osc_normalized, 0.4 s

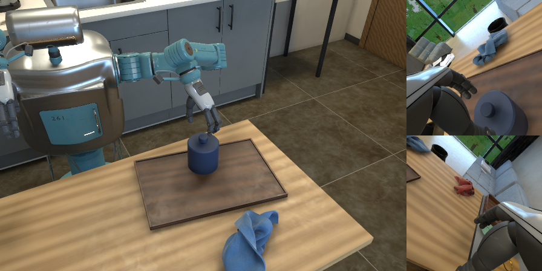R 460 -111 249, 0 0 -100, 100 0 0, 96, tips 15 -12 123, 21 106 124, 4 106 125. L 516 390 164, 0 -1 -100, -88 -48 1, 69, tips 15 -5 124, 21 -89 125, 4 -89 125. Base. Camera 1355 117 823, -74 25 -62, 31 95 1

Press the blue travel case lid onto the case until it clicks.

[0.000, 0.000, 0.000, 0.000, 0.000, 0.000, -1.00, 0.000, 0.000, 0.000, 0.000, 0.000, 0.000, 0.000, 0.000, 0.000, -0.178, -0.102, 0.141, 0.000, 0.000, 0.000, -0.46, 0.000, 0.000, 0.000, 0.000, 0.000, 0.000, 0.000, 0.000, 0.000, 0.000, 0.000, 0.000]
